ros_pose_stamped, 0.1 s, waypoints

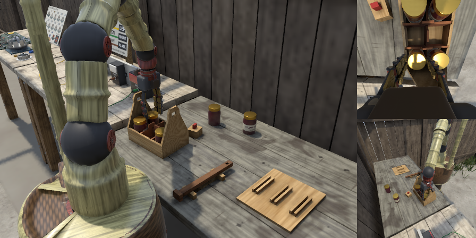R 338 522 108, 0 0 -100, -91 -40 0, 60. Camera 14 -703 767, 30 82 -49, 93 -37 -5
pose: {position: {x: 0.3378, y: 0.5220, z: 0.1085}, orientation: {x: -0.838, y: 0.546, z: 0.000, w: 0.000}}
gripper: {position: 0.0598}

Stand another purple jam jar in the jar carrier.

pose: {position: {x: 0.3379, y: 0.5226, z: 0.1193}, orientation: {x: -0.839, y: 0.545, z: -0.001, w: 0.000}}
gripper: {position: 0.0601}
